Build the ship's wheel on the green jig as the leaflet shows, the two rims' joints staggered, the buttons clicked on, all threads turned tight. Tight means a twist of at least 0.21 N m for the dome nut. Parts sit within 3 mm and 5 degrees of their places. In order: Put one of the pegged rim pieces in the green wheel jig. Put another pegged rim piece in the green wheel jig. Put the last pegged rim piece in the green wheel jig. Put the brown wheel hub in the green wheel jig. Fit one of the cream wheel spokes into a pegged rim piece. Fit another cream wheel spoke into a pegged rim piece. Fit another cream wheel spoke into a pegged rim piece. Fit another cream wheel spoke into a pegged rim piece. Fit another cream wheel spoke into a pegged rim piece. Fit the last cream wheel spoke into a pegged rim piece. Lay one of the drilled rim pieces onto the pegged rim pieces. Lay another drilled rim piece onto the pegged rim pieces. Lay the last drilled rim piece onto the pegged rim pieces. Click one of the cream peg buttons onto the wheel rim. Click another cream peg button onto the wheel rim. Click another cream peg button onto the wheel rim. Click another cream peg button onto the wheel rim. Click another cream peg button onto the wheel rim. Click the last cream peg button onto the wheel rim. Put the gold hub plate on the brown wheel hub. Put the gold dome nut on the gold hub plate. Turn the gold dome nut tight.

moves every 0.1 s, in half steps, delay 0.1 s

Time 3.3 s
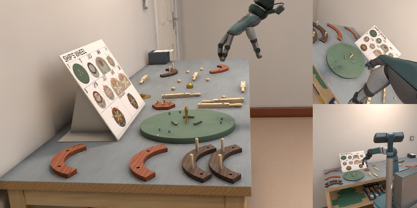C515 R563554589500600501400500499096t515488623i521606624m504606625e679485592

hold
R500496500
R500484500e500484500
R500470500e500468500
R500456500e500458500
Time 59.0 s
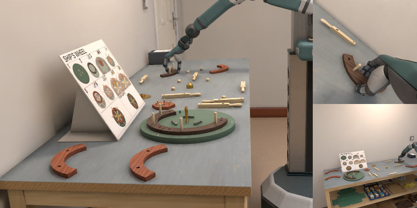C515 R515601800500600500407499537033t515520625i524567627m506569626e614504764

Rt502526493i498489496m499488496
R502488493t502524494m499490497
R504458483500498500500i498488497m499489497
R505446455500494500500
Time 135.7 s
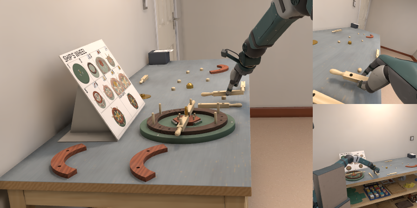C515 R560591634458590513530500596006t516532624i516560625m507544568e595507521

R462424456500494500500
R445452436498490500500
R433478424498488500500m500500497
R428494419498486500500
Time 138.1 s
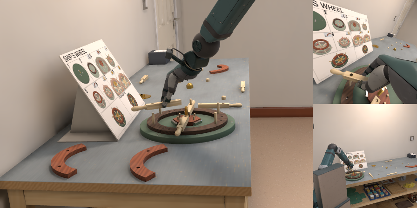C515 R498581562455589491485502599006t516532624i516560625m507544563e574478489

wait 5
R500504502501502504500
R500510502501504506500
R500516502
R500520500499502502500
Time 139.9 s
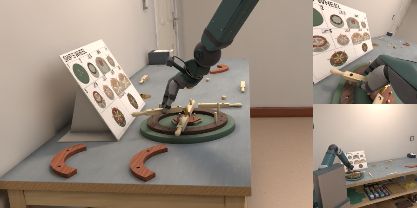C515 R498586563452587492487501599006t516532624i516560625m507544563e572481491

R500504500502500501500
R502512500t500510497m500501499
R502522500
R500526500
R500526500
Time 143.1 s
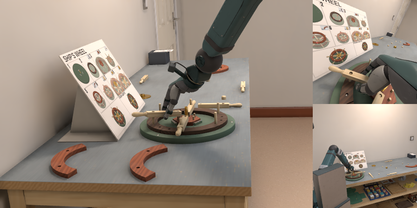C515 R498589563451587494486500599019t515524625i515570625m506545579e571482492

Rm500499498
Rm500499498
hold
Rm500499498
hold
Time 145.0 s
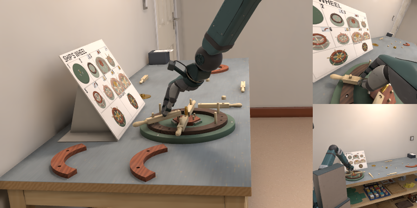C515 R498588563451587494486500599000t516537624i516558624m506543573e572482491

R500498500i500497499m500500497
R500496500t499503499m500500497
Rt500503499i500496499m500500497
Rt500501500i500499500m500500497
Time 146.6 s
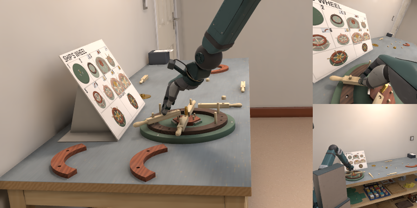C515 R498588563451587494486500599000t515539625i516556626m506543571e572482491

Ri499517499m500500502
Ri499506500m500500502
Ri500500501
Rm500500501
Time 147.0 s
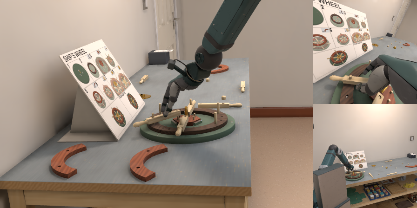C515 R498588563451587494486500599020t515524624i515573625m506543573e572482491

R500508502i500498500
R501518506
R500520506
R499516502
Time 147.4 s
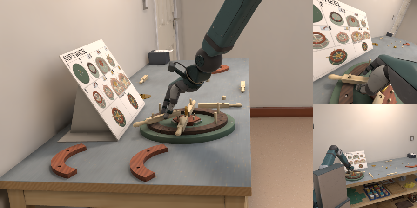C515 R498590564451587494487500599019t515523624i515571626m506543574e571483492

R500512500
R502508500
hold
hold
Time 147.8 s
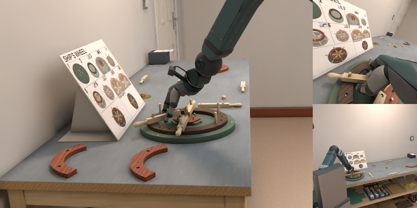C515 R498592564451587494487500599019t515523624i515571626m506543574e570484493

R500500500
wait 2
R501500496
R502500491
R504498491
R502498493
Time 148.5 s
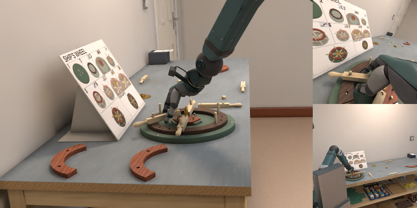C515 R499592563451587494487500599019t515523624i515571626m506543574e571484493

R501500496
R501502496
R501500496
R501500496
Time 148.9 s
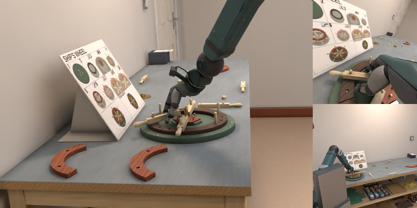C515 R499592562451587494486500599019t515523624i515571626m506543574e571483492

R501500496
hold
hold
Ri500499500
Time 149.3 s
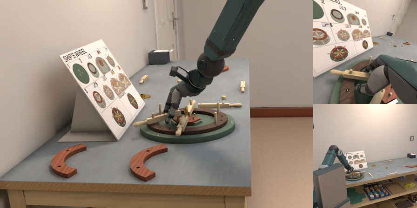C515 R499592561451587493486500599019t515523624i515571626m506543574e571483492

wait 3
R500500498500500500500
Ri500498500
hold
Ri500499500
hold
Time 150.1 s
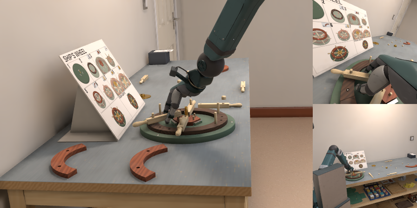C515 R499592561451587493486500599019t515523624i515570626m506543574e571483492

hold
R497498505
R497496511
R497498511
R498498507
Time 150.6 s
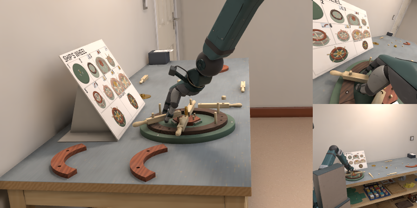C515 R499592562451587494486500599019t515523624i515570626m506543574e571483492

hold
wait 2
R500502500t500505500i500494500
R500502502
Rt500505500i500493500
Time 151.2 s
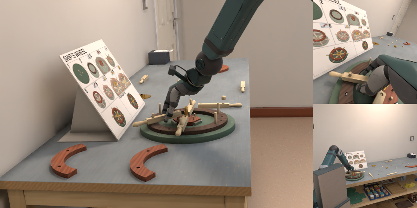C515 R498592563451587494486500599018t515524625i515570626m506543574e571484493

Rt500505500i500493500
Rt500505500i500493500
Ri501493500
Rt500501499i500497499
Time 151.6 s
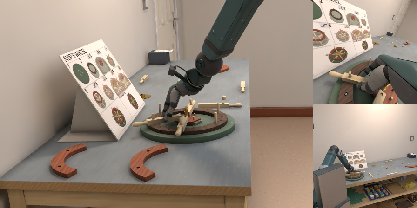C515 R498592563451587494487500599008t515530625i515561626m506543574e571484493

Rt501505498i501493497m500500499
R500502500t501510497i502491496m500500497
R500504500t502512497i502490497
Rt501512497m500500497
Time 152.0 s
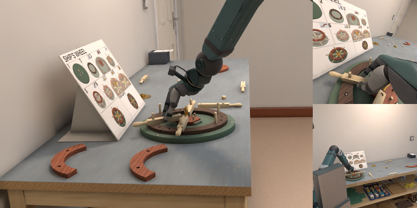C515 R498592563451587494487500599006t515530624i516559625m506543573e571484493

R500504500t501511497i501490497m500500497
Rm500500497
R500504500m500500497
hold
Rm500500497
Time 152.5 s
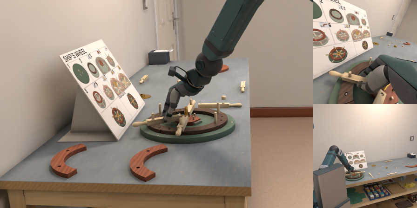C515 R498592563451587494487499599006t515531624i516559626m506544567e570484493

hold
hold
R500500500m500500497
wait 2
Rm500501499
Rt500506499i501494498
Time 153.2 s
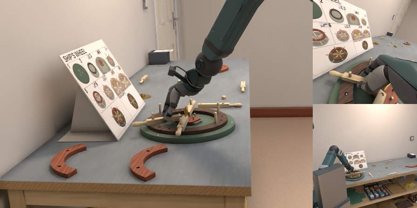C515 R498592563451587494487500599007t515530624i516559626m507545563e570484493

Rt500501500i500499500m500500501
Rt500498500i500502500m500499501
Rt500496500i499504500
Rt500492500i499510500m500500502
Rt500492500i499510500m500500502
Rt500497500i500507500m500500507
Ri500502500
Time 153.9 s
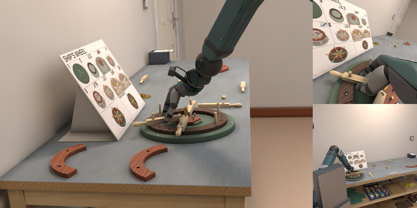C515 R498593563451587494487500599018t515523624i515568626m507544565e570484493

Rm500500503
Rt500501500m500500502
R500486500m500500502
R500452500
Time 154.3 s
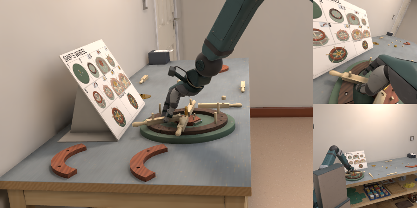C515 R498593563451587494487500599019t515523624i515570626m507543571e570484493

R508422506502500500500m499500502
R520412524503500495500m499500502
R537430546503500489500
R551462570504500484500
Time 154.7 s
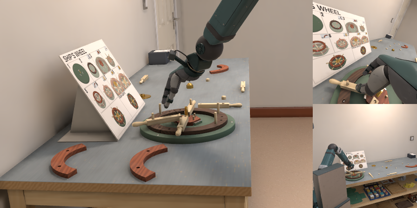C515 R500579565452588495487499599018t515524624i515570626m506543573e575478489

R562486581504500483500
R565498587503498481500
R568500588505498480500
R568500588505496480500
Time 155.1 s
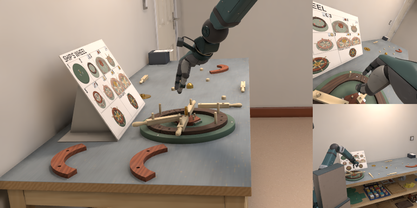C515 R512574581463593497486498599018t515524624i515570626m506543574e580479494

R568500590503496481500
R568498590502496483500
R570498588502496483500
R570500588502494483500
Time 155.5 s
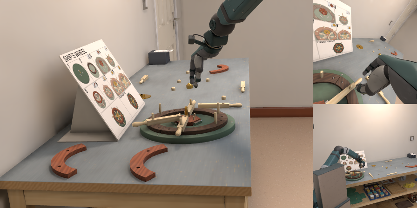C515 R527574600477597498483498598018t515524624i515570626m506543574e583485503

R565508585502494483500
R558530576500494485500
R546550559501496487500
R524562531
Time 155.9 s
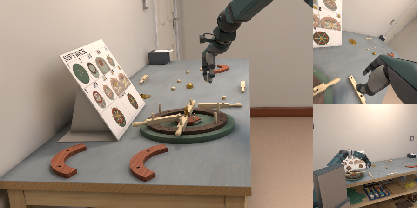C515 R540577617489599497478500598018t515524624i515570626m506543574e586497513

R509558510
R502542501
R502526500500500500500
R500514500
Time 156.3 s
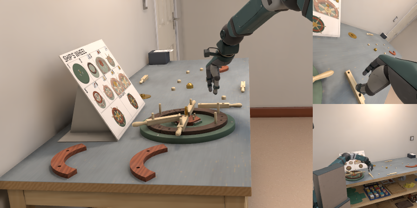C515 R543588621492600498477500597018t515524624i515570626m506543574e586505517

R500506500
hold
hold
hold
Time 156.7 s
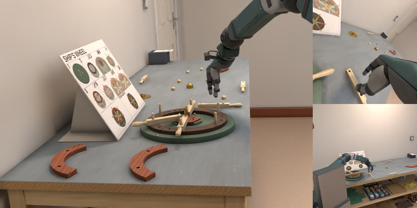C515 R544590621492600498477501597018t515524624i515570626m506543574e586506518

R499522496t500499500i500501500
R499542496
R499546496
R500534498
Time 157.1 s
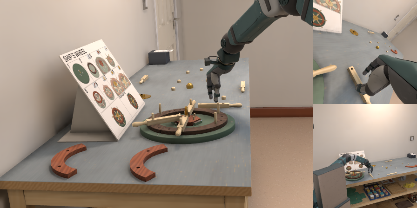C515 R544596621492600497477501597020t515523624i515571626m506543574e586508518

R501522498
R500512500
R500508500
R500506500
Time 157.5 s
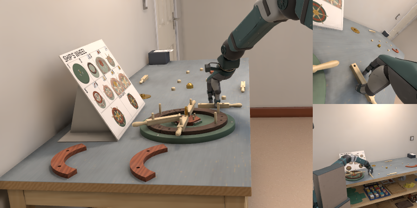C515 R544600621492600498477500597020t515523624i515572626m506543574e586511519

hold
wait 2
Rt500505500i500493499
hold
Rt500505500
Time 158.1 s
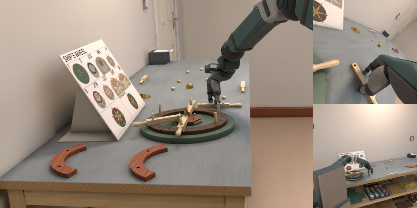C515 R544601621492600498477500597019t515523624i515570626m506543574e585511520

Rt500504500i500495500
Rt500504500
Rt500504500i500496500
Rt500500499i500499500
